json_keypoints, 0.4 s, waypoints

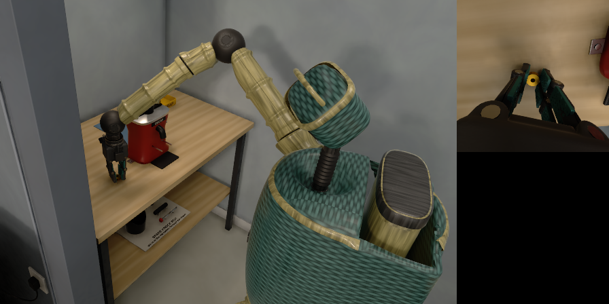R 782 -169 25, 0 0 -100, -59 -81 0, 22. Base. Camera 58 809 991, 24 -79 -57, -93 -35 10
{"arm": {"points": [782.0, -168.7, 145.4, 794.0, -151.8, 25.4, 769.1, -186.0, 25.5]}, "base": [0.0, 0.0, 0.000]}

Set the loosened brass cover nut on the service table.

{"arm": {"points": [781.9, -168.9, 143.2, 791.8, -155.2, 23.1, 771.6, -183.2, 23.2]}, "base": [0.1, 0.0, 0.000]}
